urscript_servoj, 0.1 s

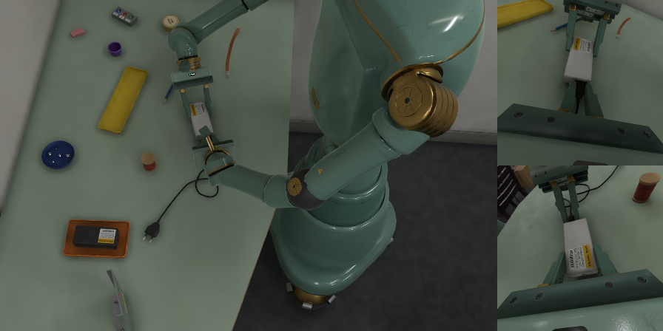R joints 22 30 -34 58 -107 81 -129, 404 -199 26, 0 79 -62, 100 0 0, 50. L joints 43 6 -88 50 -66 35 -102, 395 -97 23, 0 -81 -59, -100 1 -1, 17. Torso joints 451. Base. Camera 546 824 1551, -14 -47 -87, -97 24 2
servoj([0.3906, 0.5213, -0.5920, 1.0043, -1.8624, 1.4105, -2.2445]) # right
rq_move(140) # right
servoj([0.7568, 0.1133, -1.5350, 0.8733, -1.1486, 0.6022, -1.7885]) # left
rq_move(216) # left
set_torso([0.451])
set_base([0.000, 0.000, 0.0000])

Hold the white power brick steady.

servoj([0.3903, 0.4951, -0.5961, 0.9993, -1.8596, 1.4010, -2.2387]) # right
rq_move(163) # right
servoj([0.7469, 0.0826, -1.5181, 0.8460, -1.1382, 0.6133, -1.8210]) # left
rq_move(255) # left
set_base([0.000, 0.000, 0.0005])
